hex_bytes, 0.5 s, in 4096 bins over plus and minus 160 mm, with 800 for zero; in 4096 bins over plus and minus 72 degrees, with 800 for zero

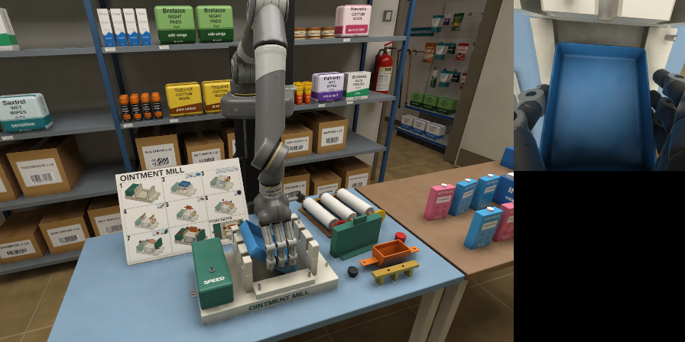R 25 548 651, 0 100 -3, 30 -2 -95, 125, tips 0 -74 176, 30 78 179, 0 74 178, -30 74 178. Base. Camera 664, -1 43 90, 100 3 0

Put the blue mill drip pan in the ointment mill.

88D7ED7EC8017FD7FB46F800800800800800800800800800800800800800800800
